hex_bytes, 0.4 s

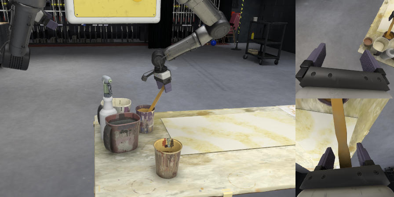R 100 436 1326, 23 96 13, -50 0 87, 60. L -501 100 1379, 59 50 63, 52 36 -77, 94. Base. Camera 665, 1 35 94, 100 -2 0

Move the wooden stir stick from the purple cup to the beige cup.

802802821800800800EA6800800800800800800000800800800
